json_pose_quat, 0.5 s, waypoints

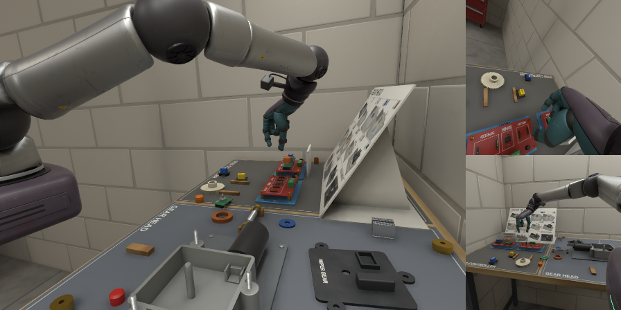R 598 -256 128, 2 5 -100, 48 88 6, 24, tips 16 19 124, 15 74 125, 6 44 74, -10 41 66, -22 40 59. Camera -50 -573 263, 79 57 -22, 57 -82 -7
{"arm": {"position": [0.598, -0.256, 0.128], "rotation": [0.004, 0.246, 0.969, 0.028], "gripper": 0.024, "thumb": [0.016, 0.019, 0.124], "index": [0.015, 0.074, 0.125], "middle": [0.006, 0.044, 0.074], "ring": [-0.010, 0.041, 0.066], "little": [-0.022, 0.040, 0.059]}}

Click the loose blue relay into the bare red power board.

{"arm": {"position": [0.650, -0.201, 0.127], "rotation": [-0.004, 0.596, 0.803, 0.022], "index": [0.016, 0.074, 0.125], "ring": [-0.010, 0.040, 0.066], "little": [-0.021, 0.040, 0.059]}}
